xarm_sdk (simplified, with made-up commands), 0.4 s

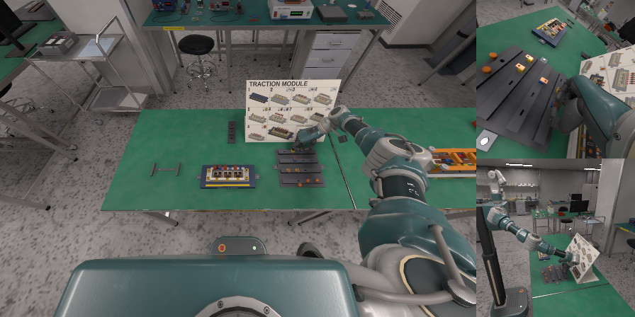R 546 -313 22, -13 1 -99, -1 100 1, 8, tips 17 30 107, 18 63 107, 7 43 74, -10 40 66, -21 39 60. Base. Head 0 60. Camera 120 -5 689, 50 0 -87, 0 -100 0
arm.set_servo_cartesian([545.9, -313.1, 22.2, 179.5, -7.4, -179.4])
arm.set_gripper_position(73)
arm.move_thumb(17.4, 30.0, 106.8)
arm.move_index(17.8, 63.1, 107.3)
arm.move_middle(6.6, 43.5, 73.5)
arm.move_ring(-10.3, 40.1, 65.9)
arm.move_little(-21.3, 39.1, 59.5)
base.move(0.0, 0.0, 0.0)
head.move(0.1, 60.2)

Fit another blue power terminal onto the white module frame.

arm.set_servo_cartesian([545.5, -313.4, 21.0, 179.6, -7.4, -179.4])
arm.set_gripper_position(13)
arm.move_thumb(17.4, 35.0, 106.8)
arm.move_index(18.2, 58.5, 108.0)
arm.move_middle(6.6, 43.7, 73.3)
arm.move_ring(-10.4, 41.0, 65.3)
arm.move_little(-20.9, 39.1, 59.5)
base.move(0.2, 0.0, 0.0)
